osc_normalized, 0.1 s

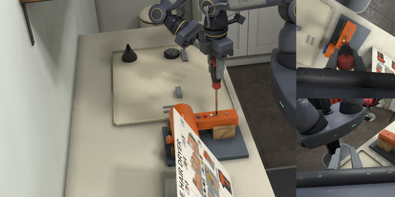R 370 -149 939, -72 54 -44, 60 80 0, 22. L 400 101 1011, 0 0 -100, -38 92 0, 31. Base. Camera 617 1322 1810, -1 -81 -58, -99 7 -9

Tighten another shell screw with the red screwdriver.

[0.000, 0.000, 0.000, 0.000, 0.000, 0.000, 0.60, -0.002, 0.000, 0.000, -0.001, -0.001, -0.312, 1.00, 0.000, 0.000, 0.000]
